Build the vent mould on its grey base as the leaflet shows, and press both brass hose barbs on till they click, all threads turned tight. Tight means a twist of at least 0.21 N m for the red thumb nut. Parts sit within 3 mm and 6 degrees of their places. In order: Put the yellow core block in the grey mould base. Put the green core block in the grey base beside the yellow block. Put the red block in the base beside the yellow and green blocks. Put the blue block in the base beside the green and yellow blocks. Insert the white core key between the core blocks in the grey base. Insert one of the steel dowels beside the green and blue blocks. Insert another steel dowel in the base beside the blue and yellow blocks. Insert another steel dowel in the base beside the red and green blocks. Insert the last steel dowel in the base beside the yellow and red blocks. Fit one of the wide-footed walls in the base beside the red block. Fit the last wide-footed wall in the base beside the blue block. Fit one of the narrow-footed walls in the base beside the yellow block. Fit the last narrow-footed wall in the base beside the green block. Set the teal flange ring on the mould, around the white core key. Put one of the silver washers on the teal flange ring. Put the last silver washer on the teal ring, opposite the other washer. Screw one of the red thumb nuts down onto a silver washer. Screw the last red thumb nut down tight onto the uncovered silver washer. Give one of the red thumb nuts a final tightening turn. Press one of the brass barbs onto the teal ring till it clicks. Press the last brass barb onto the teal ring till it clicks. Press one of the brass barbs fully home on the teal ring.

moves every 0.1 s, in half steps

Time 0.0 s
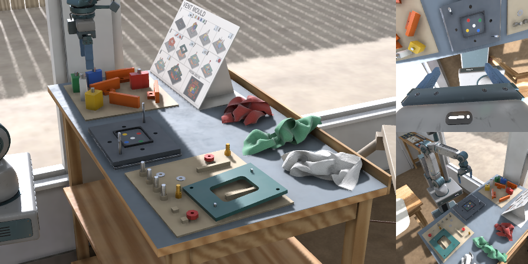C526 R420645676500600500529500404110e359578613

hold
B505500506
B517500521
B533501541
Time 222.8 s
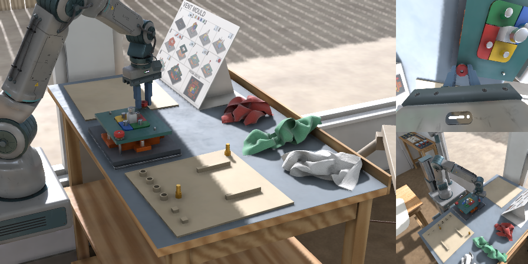C526 R456686695500600500418500443026e416586628

R500496500500614500500e479492518
R500496500500614500500
R500496500500606500500
R500496500500570500500
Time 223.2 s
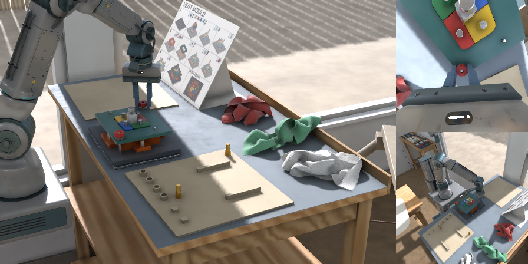C526 R456686695500600500401500516026e412585631

R500496500500530500500
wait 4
R500494500
R500492500
hold
hold
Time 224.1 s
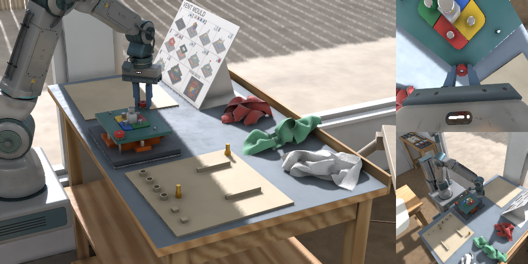C526 R456686695500600500404500529026e411585632

R500492500500500500510
R500492500500500500509
hold
hold
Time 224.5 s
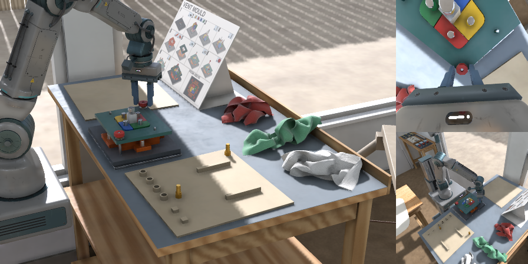C526 R456685695500600500404500529035e411585632

R499502498500476500500
R499500498500434500500e514504487
R499500498498400501500
R502502499498388501500
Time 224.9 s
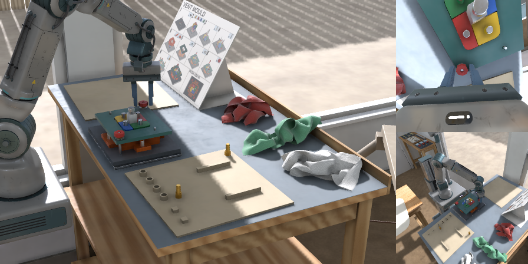C526 R456685695500600500402500482035e413585630

R500502500500386500500e522510481
R500500500500386500500
R500500500500386500500
R498500501500386500500e533514477
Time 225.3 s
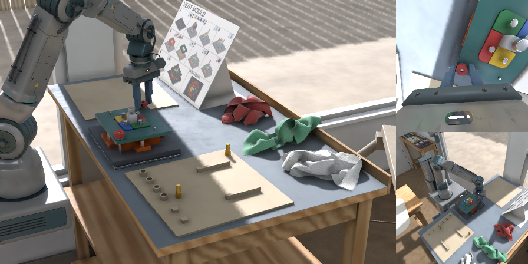C526 R456685695500600500443500418035e417587626

R500500500499386503500
R501500497499386503500
R500500500500386500500e541522473
R498500501500386500500
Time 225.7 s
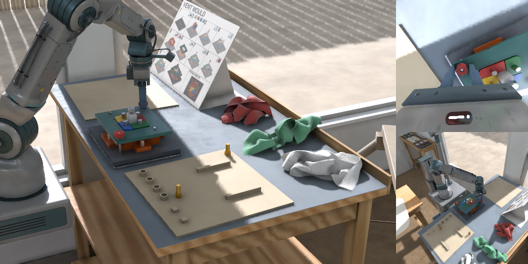C526 R456685695500600500518500402035e425591621

R500500500500388500500
R501502502500386500500e549534472
R500500500500386500500
R502500499498386501500e555544471
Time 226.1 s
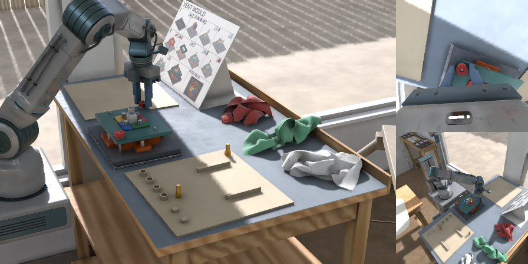C526 R457685695500600500582500443035e434597615

R500500500498386501500
R498502501498386501500e553550477
R500500500500388500500
R500500500501388502500
